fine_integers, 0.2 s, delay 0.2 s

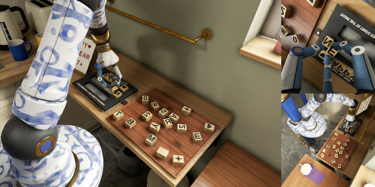R 446 181 73, 0 -33 -94, -1 94 -33, 28, tips 0 -20 145, 21 10 145, -21 10 146. Base. Camera 20 -359 605, 57 51 -65, 69 -72 4
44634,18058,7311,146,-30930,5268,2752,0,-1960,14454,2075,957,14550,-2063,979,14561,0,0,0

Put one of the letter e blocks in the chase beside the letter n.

44636,18265,6801,10,-30910,5271,1297,0,-1940,14445,1424,879,14359,-1451,869,14367,2,-2,-2
